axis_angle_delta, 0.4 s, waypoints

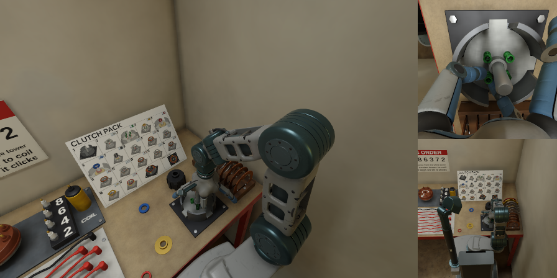R 318 -150 920, 2 3 -100, 70 -71 0, 11, tips 0 -14 157, 116 0 145, 0 15 157, -116 0 144. Base. Camera 4 106 1569, 57 -51 -64, -66 -75 0

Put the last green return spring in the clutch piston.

position: 0.0 0.0 -0.7; rotation: -0.82 -0.04 -0.57 0.1; gripper: 0.7; thumb: 0.0 0.1 0.0; index: 0.0 0.0 0.0; middle: 0.0 -0.2 -0.1; ring: 0.0 0.0 0.0
base: 0.0 0.0 0.0
